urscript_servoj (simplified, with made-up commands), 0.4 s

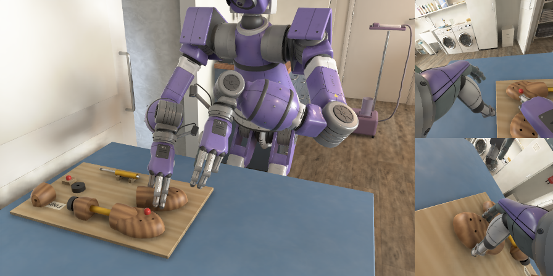R joints 54 19 -37 105 17 -80 8, 541 -69 43, 11 -17 -98, 87 50 1, 81, tips 15 -2 125, 23 94 128, 6 92 126, -10 43 56. L joints 79 28 -56 111 24 -97 94, 561 60 154, 17 -30 -94, -87 -50 0, 76, tips 15 -1 124, 24 -92 125, 7 -92 125, -10 -40 66. Torso joints 441. Base. Camera 1166 415 559, -80 -43 -41, -47 88 -1
right: servoj([0.9497, 0.3356, -0.6483, 1.8267, 0.2980, -1.3960, 0.1374])
right: rq_move(40)
right: set_thumb([0.015, -0.002, 0.125])
right: set_index([0.023, 0.094, 0.128])
right: set_middle([0.006, 0.092, 0.126])
right: set_ring([-0.010, 0.043, 0.056])
left: servoj([1.3763, 0.4913, -0.9779, 1.9332, 0.4218, -1.6847, 1.6328])
left: rq_move(53)
left: set_thumb([0.015, -0.001, 0.124])
left: set_index([0.024, -0.092, 0.125])
left: set_middle([0.007, -0.092, 0.125])
left: set_ring([-0.010, -0.040, 0.066])
set_torso([0.441])
set_base([0.000, 0.000, 0.0000])

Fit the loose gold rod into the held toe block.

right: servoj([0.9525, 0.3858, -0.5393, 1.9409, 0.3922, -1.5123, 0.1771])
right: rq_move(79)
right: set_thumb([0.015, 0.007, 0.125])
right: set_index([0.024, 0.092, 0.125])
right: set_middle([0.006, 0.080, 0.125])
right: set_ring([-0.010, 0.040, 0.066])
left: servoj([1.4167, 0.3217, -1.0589, 1.8351, 0.3561, -1.7294, 1.6981])
left: rq_move(54)
left: set_thumb([0.015, -0.001, 0.125])
left: set_index([0.024, -0.092, 0.126])
left: set_ring([-0.010, -0.040, 0.067])
set_base([0.000, 0.000, -0.0001])
